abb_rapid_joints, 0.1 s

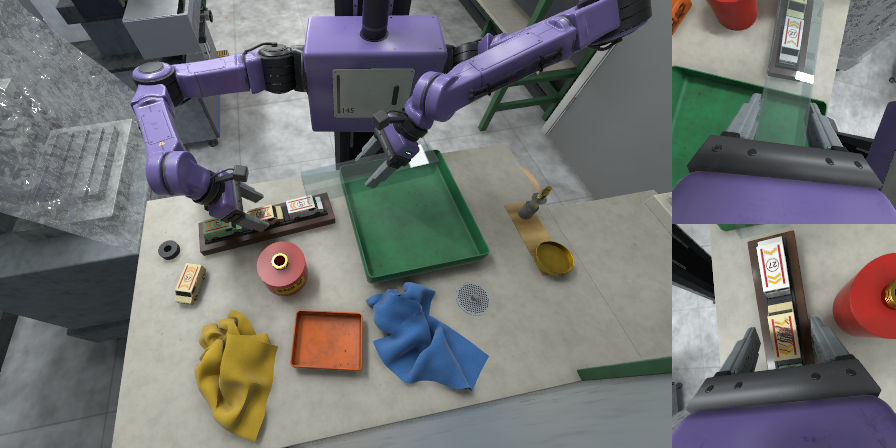R joints 106 74 82 105 93 107 -109, 442 -266 74, -16 51 -85, 96 29 0, 72. L joints 150 38 57 131 122 41 -12, 364 -13 131, 17 -57 -81, -96 -29 0, 62. Torso joints 588. Base. Camera 822 -58 683, -50 -4 -87, -3 100 -2
T_ROB_R: MoveAbsJ [106.4,74.1,82.2,105.0,93.4,107.0,-108.8], vmax, fine, tool0;
T_ROB_R: g_MoveTo 72.0;
T_ROB_L: MoveAbsJ [149.6,38.2,57.1,130.9,121.6,41.2,-12.2], vmax, fine, tool0;
T_ROB_L: g_MoveTo 61.9;
Set_torso [587.7];
Set_base [0.0,0.0,0.0];

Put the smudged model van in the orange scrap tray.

T_ROB_R: MoveAbsJ [104.8,74.4,81.5,106.8,94.1,103.5,-107.2], vmax, fine, tool0;
T_ROB_L: g_MoveTo 52.0;
